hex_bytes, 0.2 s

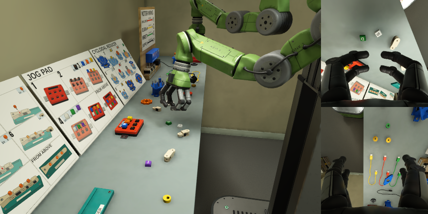R 204 239 1385, 0 100 0, -100 0 8, 126, tips 18 -74 147, 18 74 147, -18 74 147, -18 -74 147. L 41 361 815, -22 96 -15, 59 1 -80, 23, tips 19 20 131, 18 -19 130, -18 -20 130, -18 20 130. Base. Camera 445, 0 40 92, 100 1 0

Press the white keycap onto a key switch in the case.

80080480180080080000080080080080080080080080080080080080087884C7DD8217F484DD10800800800800800800800800800800800800800800800
